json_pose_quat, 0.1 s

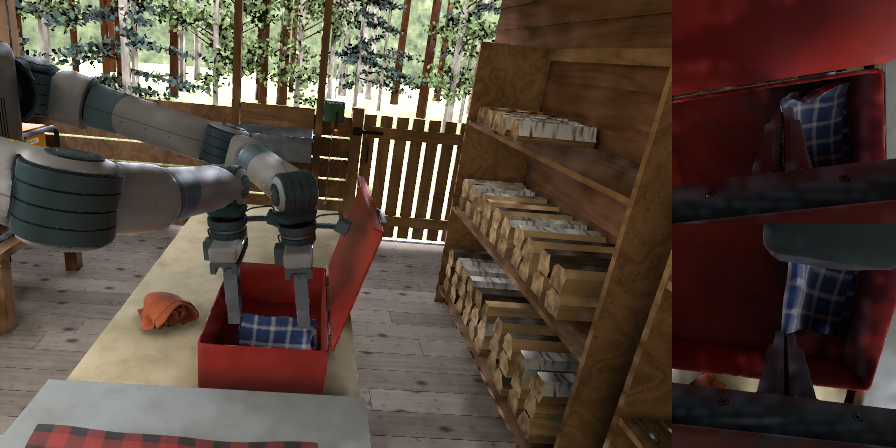R 597 1 890, 10 2 -100, 10 -100 -1, 2. L 728 15 891, 13 2 -99, 11 -99 0, 3. Base. Camera 806 -816 1386, -4 94 -33, 99 8 9
{"right": {"position": [0.597, 0.001, 0.890], "rotation": [0.007, -0.998, -0.048, -0.048], "gripper": 0.002}, "left": {"position": [0.728, 0.015, 0.891], "rotation": [0.005, -0.996, -0.052, -0.067], "gripper": 0.003}, "base": [0.000, 0.000, 0.000]}

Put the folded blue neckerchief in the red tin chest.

{"right": {"position": [0.593, 0.033, 0.858], "rotation": [0.008, -0.998, -0.049, -0.050], "gripper": 0.000}, "left": {"position": [0.726, 0.046, 0.859], "rotation": [0.005, -0.996, -0.052, -0.066], "gripper": 0.000}}
